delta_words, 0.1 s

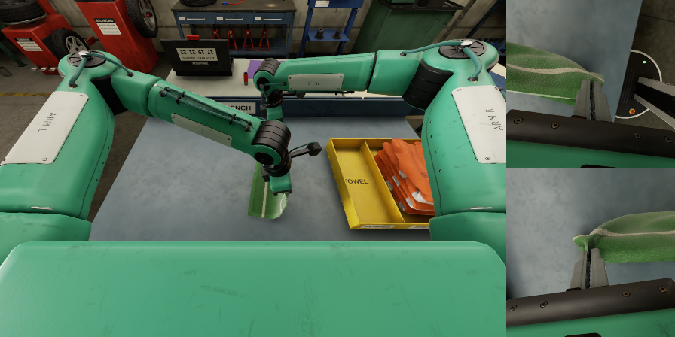R 95 457 490, 25 97 0, 0 0 -100, 4. L 97 457 236, 30 95 0, 0 0 -100, 3. Base. Head 0 56. Camera 1496, 0 83 56, 100 0 0

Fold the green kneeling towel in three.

R right 20 down 18 tipaway 0 close 4 L right 20 down 19 tipaway 0 close 3 B500500500
